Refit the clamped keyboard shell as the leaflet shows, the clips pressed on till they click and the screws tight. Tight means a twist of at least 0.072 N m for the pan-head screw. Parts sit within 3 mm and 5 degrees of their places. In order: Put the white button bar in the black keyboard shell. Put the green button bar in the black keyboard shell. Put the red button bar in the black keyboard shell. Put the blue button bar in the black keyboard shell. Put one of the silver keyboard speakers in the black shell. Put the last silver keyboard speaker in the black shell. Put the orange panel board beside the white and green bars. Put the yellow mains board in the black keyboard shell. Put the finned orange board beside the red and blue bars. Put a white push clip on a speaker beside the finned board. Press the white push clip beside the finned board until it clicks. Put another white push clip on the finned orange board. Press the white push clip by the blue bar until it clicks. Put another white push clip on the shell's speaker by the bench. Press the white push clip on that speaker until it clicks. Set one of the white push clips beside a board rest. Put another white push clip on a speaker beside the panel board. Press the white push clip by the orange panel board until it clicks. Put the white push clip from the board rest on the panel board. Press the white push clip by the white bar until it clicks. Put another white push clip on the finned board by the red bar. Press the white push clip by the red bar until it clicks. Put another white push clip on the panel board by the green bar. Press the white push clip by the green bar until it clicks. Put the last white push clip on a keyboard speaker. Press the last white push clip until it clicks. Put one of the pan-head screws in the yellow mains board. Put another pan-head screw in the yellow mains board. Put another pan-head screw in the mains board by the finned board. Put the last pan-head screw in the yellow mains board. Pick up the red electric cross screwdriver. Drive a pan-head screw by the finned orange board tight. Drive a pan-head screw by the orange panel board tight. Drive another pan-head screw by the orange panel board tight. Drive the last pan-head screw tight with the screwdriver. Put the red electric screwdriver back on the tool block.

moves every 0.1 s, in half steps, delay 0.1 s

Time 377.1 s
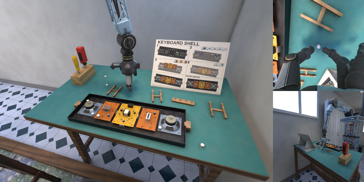C537 R482620425500600500503500600025t500474676i530625657m500523678r470622659e457440407

R500524500
R500520500t500502500m500498500r500502498
R500512500t500505500m500494500
Rt500505500
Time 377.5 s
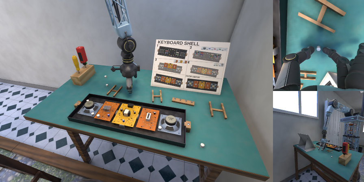C537 R482625425500600500503500600024t500475676i530625657m500522678r470622660e458444407

Rt500505500m500494500
Rt500505500m500494500
Rt500505500m500494500
Rt500502500m500498500
